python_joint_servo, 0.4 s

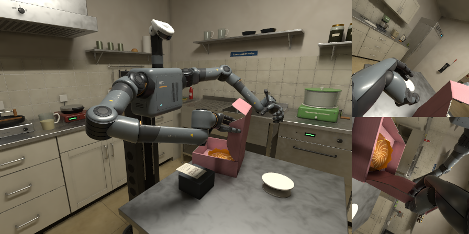R joints 35 67 -56 116 -41 21 23, 501 -5 243, 76 56 -35, -60 80 -1, 0, tips 16 39 123, 24 52 123, 6 53 125, -13 53 121. L joints 77 79 -120 75 31 70 129, 578 297 258, -31 -92 -26, -95 31 1, 48, tips 17 -14 124, 26 -79 125, 6 -79 125, -15 -79 121. Torso joints 771. Base. Camera 727 -779 512, -56 78 -26, 81 58 -1
right.servo_j([0.613, 1.173, -0.982, 2.025, -0.707, 0.370, 0.409])
right.gripper.move(0.000)
right.move_thumb(0.016, 0.039, 0.123)
right.move_index(0.024, 0.052, 0.123)
right.move_middle(0.006, 0.053, 0.125)
right.move_ring(-0.013, 0.053, 0.121)
left.servo_j([1.344, 1.379, -2.102, 1.306, 0.539, 1.219, 2.254])
left.gripper.move(0.048)
left.move_thumb(0.017, -0.014, 0.124)
left.move_index(0.026, -0.079, 0.125)
left.move_middle(0.006, -0.079, 0.125)
left.move_ring(-0.015, -0.079, 0.121)
torso.move(0.771)
base.move(0.000, 0.000, 0.000)

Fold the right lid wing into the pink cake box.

right.servo_j([0.981, 1.243, -1.485, 2.277, -0.624, -0.399, 0.520])
right.move_thumb(0.019, 0.057, 0.117)
right.move_index(0.023, 0.046, 0.121)
right.move_middle(0.006, 0.045, 0.121)
right.move_ring(-0.013, 0.049, 0.119)
left.servo_j([1.347, 1.383, -2.102, 1.312, 0.537, 1.217, 2.254])
left.gripper.move(0.047)
left.move_thumb(0.016, -0.014, 0.124)
left.move_ring(-0.016, -0.079, 0.121)
torso.move(0.770)
